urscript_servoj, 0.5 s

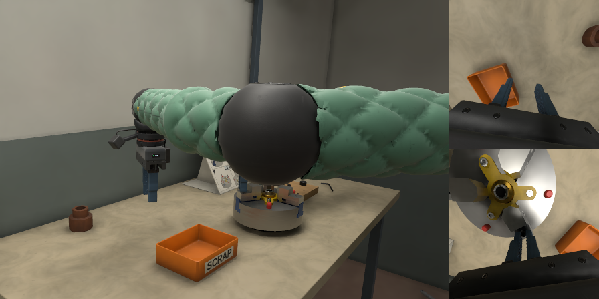R joints 78 11 -80 89 -102 97 31, 763 171 124, 0 0 -100, -71 71 0, 10. L joints 91 57 -93 89 90 -87 92, 850 450 151, 1 0 -100, 87 -50 0, 46. Torso joints 688. Base. Camera 208 1048 451, 57 -80 -21, -81 -59 5
servoj([1.3637, 0.1862, -1.3924, 1.5504, -1.7847, 1.7002, 0.5460]) # right
rq_move(231) # right
servoj([1.5916, 1.0005, -1.6317, 1.5604, 1.5670, -1.5180, 1.6083]) # left
rq_move(149) # left
set_torso([0.688])
set_base([0.000, 0.000, 0.0000])

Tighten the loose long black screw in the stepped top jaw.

servoj([1.3070, 0.1808, -1.3193, 1.5553, -1.8433, 1.7561, 1.6193]) # right
rq_move(254) # right
set_base([0.000, 0.000, -0.0002])
